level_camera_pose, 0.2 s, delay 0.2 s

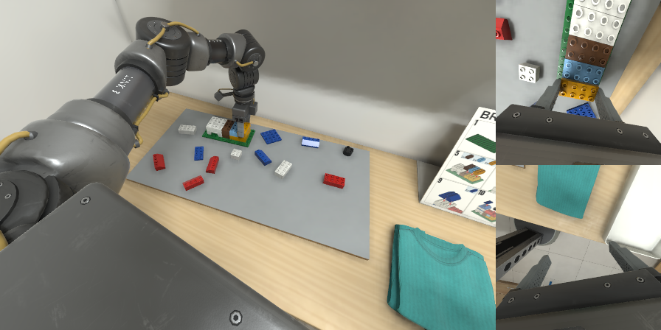R 486 322 -70, 0 100 0, 100 0 10, 110. L -14 543 619, 0 100 -1, 30 1 95, 62. Base. Head 32 51. Camera 605, 0 78 63, 100 0 0
R621580233500600500600500510110 L496636405500600499530501595062 B500500500 E500500

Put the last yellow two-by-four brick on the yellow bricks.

R621580232 L497641405499600500530501595053
